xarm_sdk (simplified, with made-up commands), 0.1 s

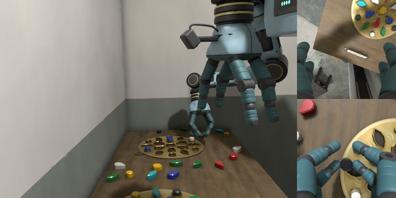R 172 -391 70, 12 41 -91, 96 -29 0, 17, tips 19 -17 131, 19 17 131, -19 18 132, -19 -18 132. L 432 137 289, 0 0 -100, 0 -100 0, 112, tips 19 66 131, 19 -66 131, -19 -66 131, -19 66 131. Base. Camera 702 488 374, -33 -93 -15, -94 33 -4
right.set_servo_cartesian([171.5, -390.7, 69.9, -179.8, -25.0, 72.8])
right.set_gripper_position(133)
right.move_thumb(18.6, -16.9, 131.2)
right.move_index(18.6, 16.8, 130.9)
right.move_middle(-18.6, 17.8, 131.6)
right.move_ring(-18.6, -18.1, 131.6)
left.set_servo_cartesian([431.5, 137.0, 289.3, 180.0, 0.1, 0.0])
left.set_gripper_position(850)
left.move_thumb(18.6, 66.1, 131.0)
left.move_index(18.6, -66.1, 131.0)
left.move_middle(-18.6, -66.1, 131.0)
left.move_ring(-18.6, 66.1, 131.0)
base.move(0.0, 0.0, 0.0)

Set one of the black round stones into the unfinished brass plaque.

right.set_servo_cartesian([204.0, -378.1, 56.5, -180.1, -25.2, 72.9])
right.set_gripper_position(136)
right.move_thumb(18.6, -17.1, 131.2)
right.move_index(18.6, 17.1, 131.0)
right.move_middle(-18.6, 13.3, 130.1)
right.move_ring(-18.6, -13.1, 129.6)
left.set_servo_cartesian([431.3, 136.9, 289.3, 180.0, 0.1, 0.0])
base.move(0.0, 0.1, 0.0)
